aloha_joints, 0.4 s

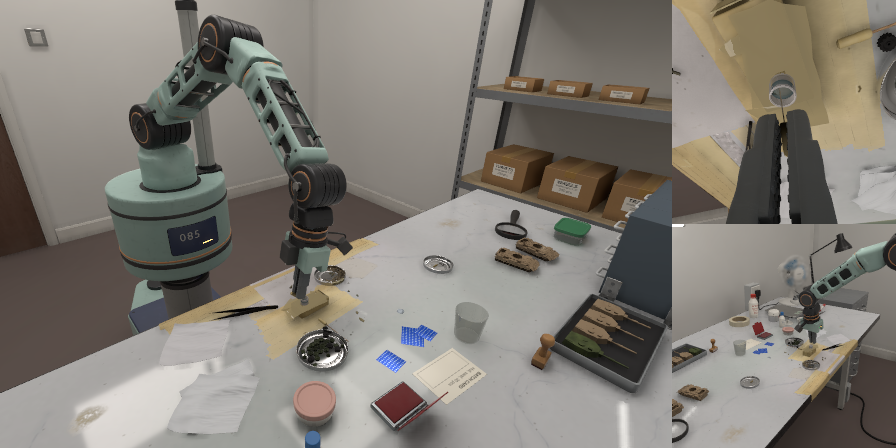R joints -11 54 -14 76 1 53 101, 686 -11 30, -3 -19 -98, 99 -15 0, 5. Torso joints 34. Camera 1165 -352 484, -66 60 -44, 66 75 2
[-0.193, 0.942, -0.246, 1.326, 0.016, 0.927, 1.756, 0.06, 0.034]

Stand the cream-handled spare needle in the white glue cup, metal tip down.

[-0.193, 0.944, -0.246, 1.322, 0.016, 0.928, 1.757, 0.00, 0.034]
